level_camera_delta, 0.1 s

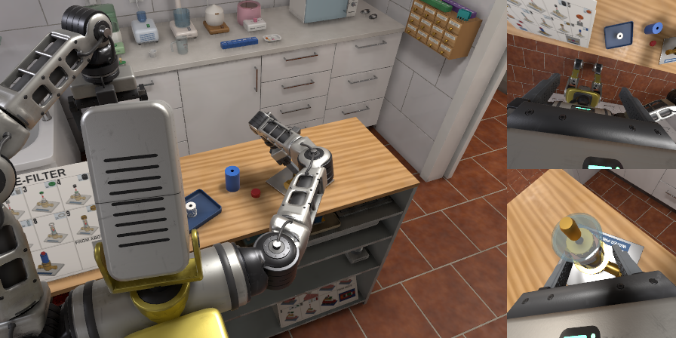R 167 852 923, 67 73 -13, -20 0 -98, 74. L -273 468 616, 0 100 0, 94 0 35, 110. Base. Camera 931, 1 68 73, 100 -1 0

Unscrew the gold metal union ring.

R501500500500515500500 L500500500 B500500500
